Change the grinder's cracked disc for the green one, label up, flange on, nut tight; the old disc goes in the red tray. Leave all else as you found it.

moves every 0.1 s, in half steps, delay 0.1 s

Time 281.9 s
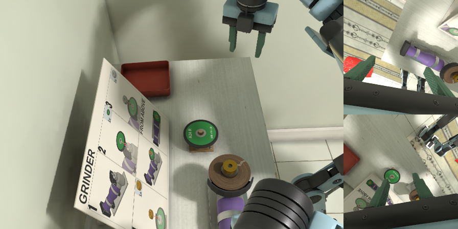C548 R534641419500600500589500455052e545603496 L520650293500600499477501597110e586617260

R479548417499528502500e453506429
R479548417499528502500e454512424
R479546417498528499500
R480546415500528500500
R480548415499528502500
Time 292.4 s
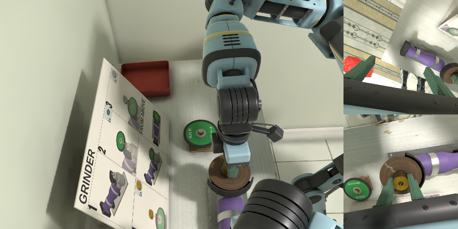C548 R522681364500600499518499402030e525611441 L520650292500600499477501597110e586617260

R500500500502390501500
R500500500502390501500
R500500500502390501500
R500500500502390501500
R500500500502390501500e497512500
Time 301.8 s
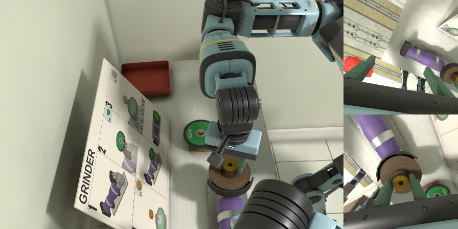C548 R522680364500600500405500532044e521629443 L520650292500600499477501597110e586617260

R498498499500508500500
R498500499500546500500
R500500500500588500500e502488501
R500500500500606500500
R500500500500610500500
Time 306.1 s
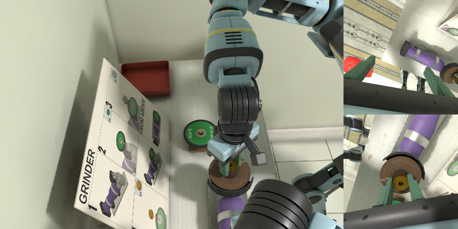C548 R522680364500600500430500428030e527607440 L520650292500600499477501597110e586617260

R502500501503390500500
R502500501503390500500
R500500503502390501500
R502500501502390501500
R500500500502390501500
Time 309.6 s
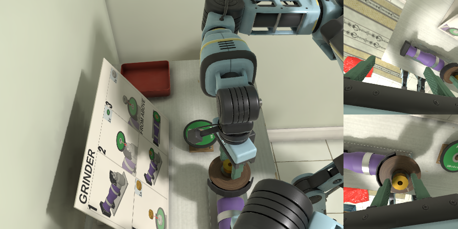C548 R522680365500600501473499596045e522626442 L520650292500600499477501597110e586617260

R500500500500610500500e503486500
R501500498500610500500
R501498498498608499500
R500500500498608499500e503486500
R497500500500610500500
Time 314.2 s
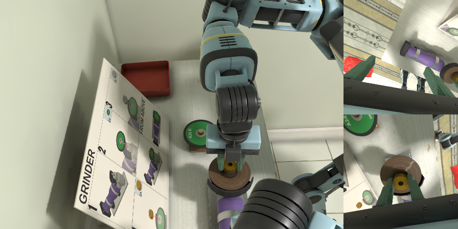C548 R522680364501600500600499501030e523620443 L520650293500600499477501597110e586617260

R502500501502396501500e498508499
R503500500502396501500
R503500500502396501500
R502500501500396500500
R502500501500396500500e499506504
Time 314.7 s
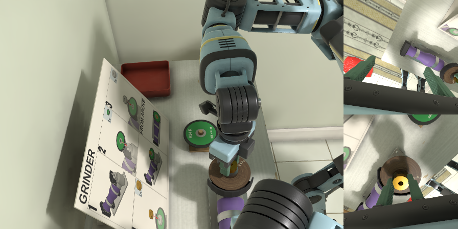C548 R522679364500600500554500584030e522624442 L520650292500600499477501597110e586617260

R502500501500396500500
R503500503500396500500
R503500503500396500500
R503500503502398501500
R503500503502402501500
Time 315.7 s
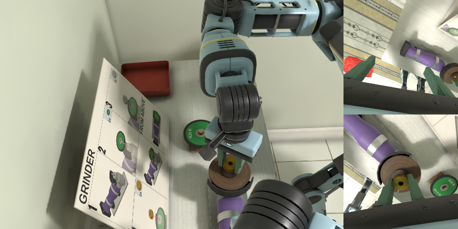C548 R522679364500600499415500553030e521628443 L520650292500600499477501597110e586617260

R502486501e501482498
R503476505e503478503
R506474521500516500500
R507482538500532500500
R512490557500538500500
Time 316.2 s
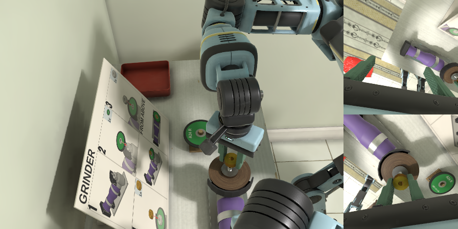C548 R523675366500600500417500556030e522625444 L520650292500600499477501597110e586617260

R517498570500538500500
R519508574500538500500
R519518574500536500500
R516530571501536498500
R514540567501538498500e512514566
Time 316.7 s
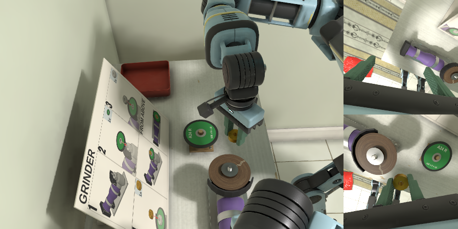C548 R527675385500600500443500582030e523625463 L520650293500600499477501597110e586617260

R516546564500538500500e516516564
R516546561500536500500e518518562
R515548563500536500500
R515550563500536500500
R515550563501538498500
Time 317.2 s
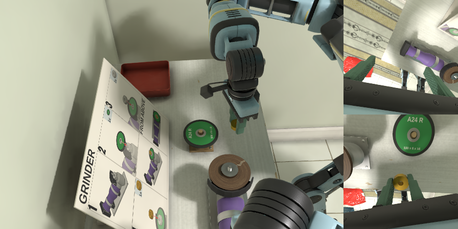C548 R531688402500600500475500597030e527630480 L520650292500600499477501597110e586616260

R515548560500538500500
R513550553500536500500
R511552546500536500500
R505550531500536500500
R504544517500536500500
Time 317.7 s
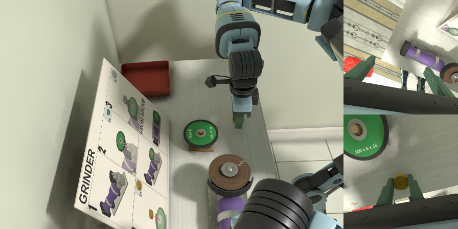C548 R535702418500600500511500599030e535638495 L520650293500600499477501597110e586617260

R502534507500528500500e502510501
R502526501500518500500
R498512499
R498504499500502500500
hold
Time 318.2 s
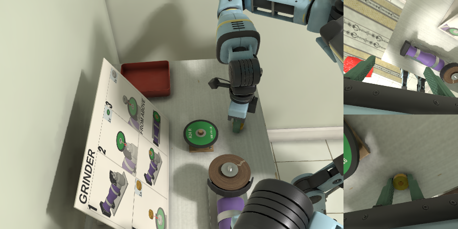C548 R535710420500600500532500595030e536642497 L520650292500600499477501597110e586617260

hold
R500504500500500500521
hold
hold
hold
R498488499500508500500
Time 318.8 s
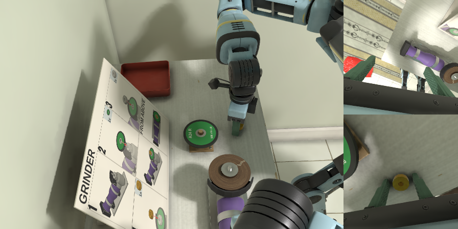C548 R535711420500600500533500594051e536642497 L520650293500600499477501597110e586617260

R500466497500522500500
R498448487500532500506
R493440468500536500500
R488440450500536500500
R485446440500536500500
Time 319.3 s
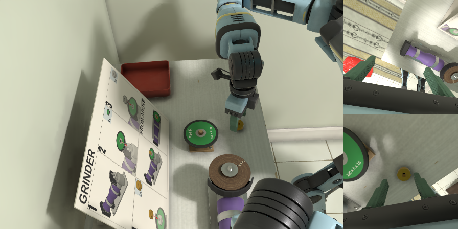C548 R534700417500600500552500585057e534638494 L520650293500600499477501597110e586617260

R484450436500536500500e468470439
R485450435500536500500e471468436
R485450435500536500500e475470437
R485450435500534500500e479468438
R483452433499534502500
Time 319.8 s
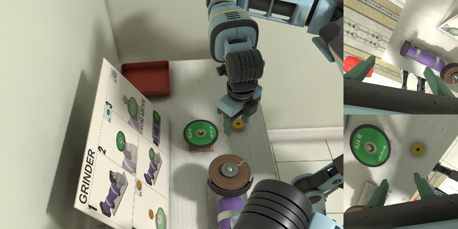C548 R530686399500600501578499562057e526630477 L520650292500600499477501597110e586618260

R483458430499536502500
R483466428500536500500
R481476423500536500500
R483488425499536502500
R483498430497534500500
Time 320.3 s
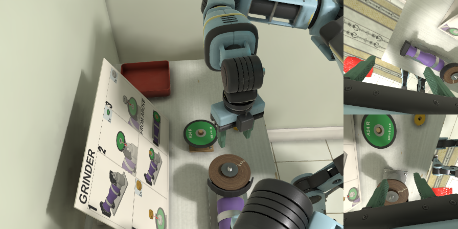C548 R526676380500600501595499532057e522623457 L520650292500600499477501597110e586617260

R485504440498534499500
R489504451500536500500 L500500500
R493502468499528502500e503490469
R498500487499512502500
hold
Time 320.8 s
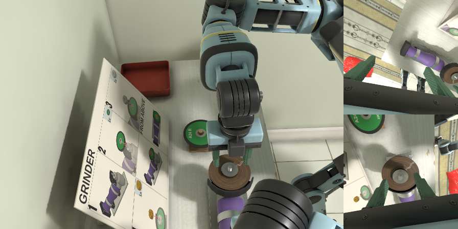C548 R522676365500600500600499501057e522622443 L520650292500600499477501597110e586617260

hold
hold
hold
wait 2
R498518499
R498534499
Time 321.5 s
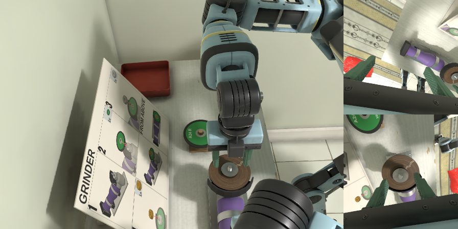C548 R522676365500600500600500500057e522622443 L520650292500600499477501597110e586617260

R500536500
R500528500
R500516500
hold
hold
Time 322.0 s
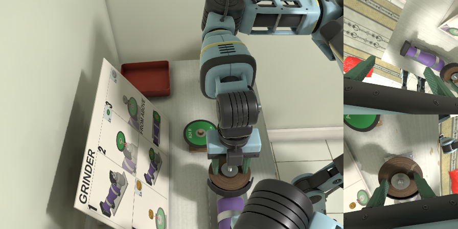C548 R522683364500600500600500500057e522626442 L520650292500600499477501597110e586617260

R500500500500500500460
R500500500500500500460
R500500500500500500460
R500500500500500500460
hold
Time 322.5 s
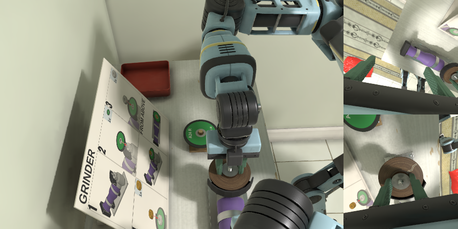C548 R522683364500600500600500500039e522626442 L520650292500600499477501597110e586617260

hold
R500492500
R500480500
R500468500
R500460500
R505464512
R517474536
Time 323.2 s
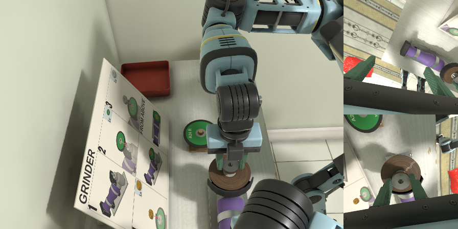C548 R522677364500600500600500500039e522623443 L520650292500600499477501597110e586617260

R527488560
R535500580
R535522585
R533544578e507514575
R531564568
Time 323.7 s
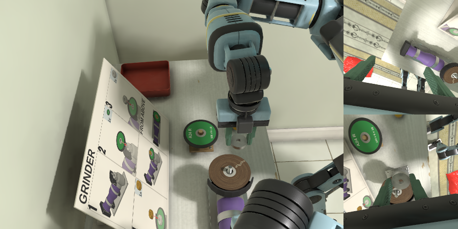C548 R529675381500600500600500500039e523622459 L520650293500600499477501597110e586617260

R529574562
R527578557
R524580555
R519578545
R512572532
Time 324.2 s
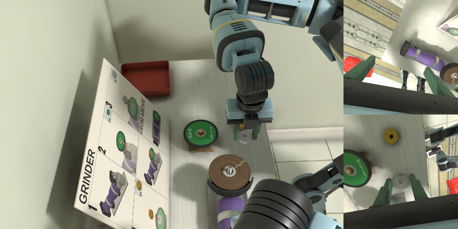C548 R537696398500600500600500500039e525633475 L520650292500600499477501597110e586617260

R509558518e504526514
R505544507
R500526500
R500510500
R500502500
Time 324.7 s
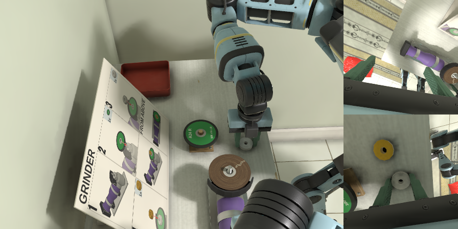C548 R539710403500600500600500500039e526640478 L520650292500600499477501597110e586617260

hold
hold
R500502500500500500519
hold
hold
hold
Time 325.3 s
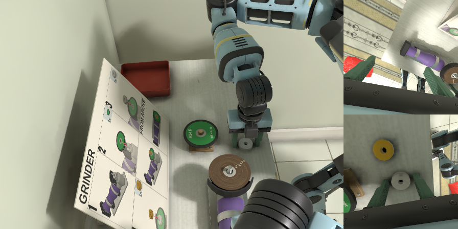C548 R539710403501600500600499500058e526640479 L520650292500600499477501597110e586617260

R500482497
R497454495
R491430482500500500540
R483418462500500500540
R476416445500500500540e488450450
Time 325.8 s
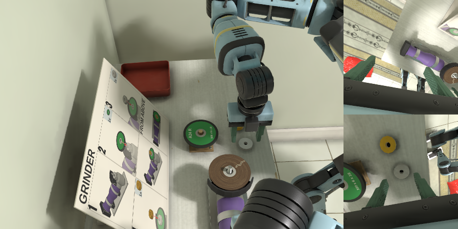C548 R538699400500600500600500500065e526636478 L520650293500600499477501597110e586617260

R474416438500500500538e487448441
R471424433e491454437
R467438425e491466424
R462458418
R461482414
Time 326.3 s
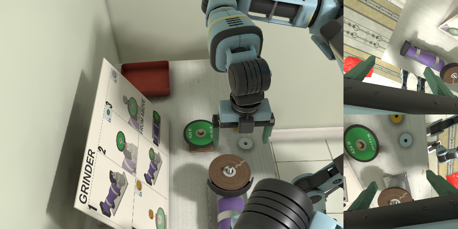C548 R530679381500600500600500500110e523624461 L520650293500600499477501597110e586617260

R465498420
R474504435
R483504459
R490502484
hold
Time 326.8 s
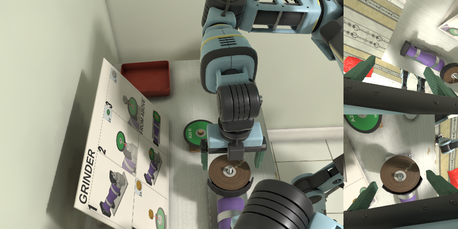C548 R522678364501600500600499500110e522624443 L520650292500600499477501597110e586617260

hold
hold
R500516500
R500530500
R501534498
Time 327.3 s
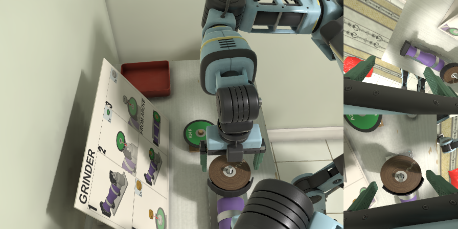C548 R522680364500600500600500500110e522624443 L520650292500600499477501597110e586617260

R501528498
R502516501
hold
R500500500
R500500500500500500460
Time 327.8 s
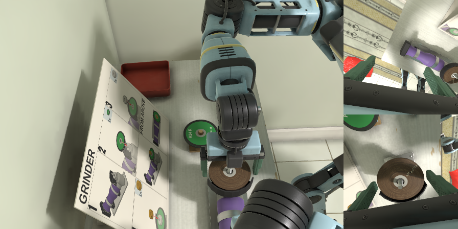C548 R522685364500600500600500500110e521627443 L520650292500600499477501597110e586617260

R500500500500500500460
R500500500500500500460
R500500500500500500490
R500498500500500500490
R500486500500500500490
R500474500
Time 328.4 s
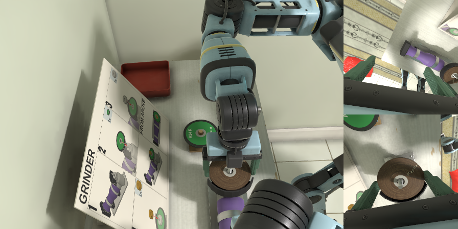C548 R522685364500600500600500500099e521627443 L520650292500600499477501597110e586617260

R500460500
R499454504
R489462525
R479478553
R469490579e502496575
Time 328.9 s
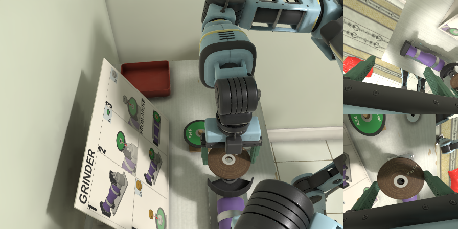C548 R521675368500600500600500500099e522623445 L520650292500600499477501597110e586617260

R465498594e507496587
R461504598
R459510597
R458512596
R459518597503502500500
